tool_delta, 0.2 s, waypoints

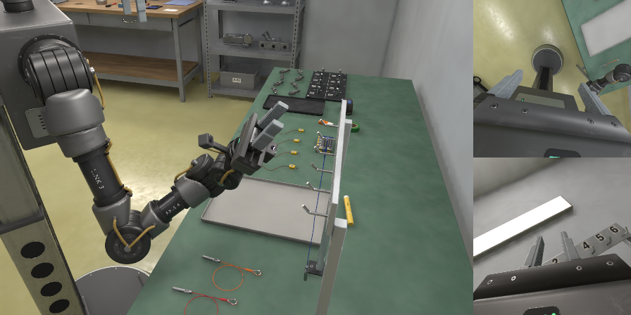R 70 280 544, 42 -81 -42, -26 33 -91, 34. L -279 205 1017, 0 100 0, 54 0 -84, 110. Camera 735, 0 55 83, 100 0 0

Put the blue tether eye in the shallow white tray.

R474504484509474490500 L500500500
